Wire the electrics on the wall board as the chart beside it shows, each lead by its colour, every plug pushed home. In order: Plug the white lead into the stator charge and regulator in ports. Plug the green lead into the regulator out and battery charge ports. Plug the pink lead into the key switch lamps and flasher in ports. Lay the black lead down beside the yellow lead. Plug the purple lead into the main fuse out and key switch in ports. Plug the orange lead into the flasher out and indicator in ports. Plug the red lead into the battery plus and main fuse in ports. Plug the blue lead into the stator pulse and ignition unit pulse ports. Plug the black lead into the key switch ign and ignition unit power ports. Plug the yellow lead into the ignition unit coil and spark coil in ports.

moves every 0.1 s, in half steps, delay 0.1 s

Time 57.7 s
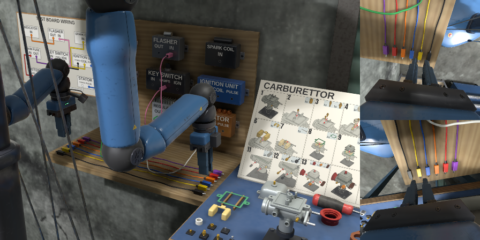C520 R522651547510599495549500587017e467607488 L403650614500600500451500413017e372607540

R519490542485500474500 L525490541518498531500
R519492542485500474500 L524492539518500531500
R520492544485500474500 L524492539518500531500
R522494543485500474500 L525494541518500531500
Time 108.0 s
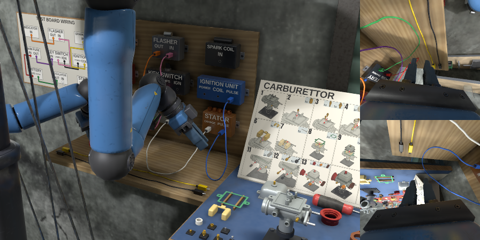C520 R520632549565576496511496599021e462607476 L430644595489584553416520450019e363607534

R491530480497528502500 L426506528502464515500
R491532480498528501500 L431506528500466516500
R493536479498526501500 L432510527500466516500
R494538481497524502500 L438512524498466517500
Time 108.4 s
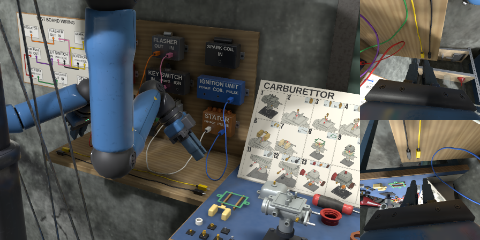C520 R518639544562576481532497595017e463607479 L414645601466581548430512430017e364607533

R493540483498522501500 L446516521495468516500
R494546485498518501500 L455522518494472515500
R495550487499514503500 L466530512495476512500
R496550493501510502500 L478536506497484506500
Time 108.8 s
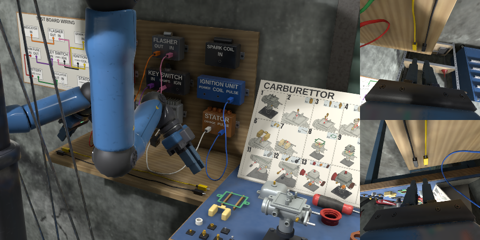C520 R517648541558576471546500589017e463607480 L402650605447577535447502415017e369607536

R498546497 L490540503497494504500
R499534498 L497532499
R500514500500500500500 L499514498500500500500
R500502500
